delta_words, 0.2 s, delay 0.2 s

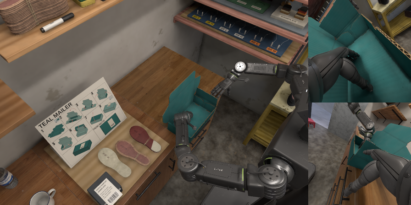R 433 1084 886, -10 96 -27, -82 -23 -53, 81, tips 17 -17 101, 21 111 92, 5 129 86, -15 123 81, -32 102 74. L 214 1159 741, 1 100 4, -49 4 -87, 81, tips 13 12 103, 18 -89 104, 4 -89 106, -11 -90 102, -23 -88 86. Base. Camera 2082, 1 79 61, 100 -1 0

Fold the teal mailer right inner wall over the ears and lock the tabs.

R left 15 up 1 near 5 tipnear 1 ccw 1 tipleft 1t500500500i500503497m497500501r500503497l500501498 L down 15 near 2 tipaway 0 close 7t501492502i500500500m501497501r500500500l500500500 B500500500
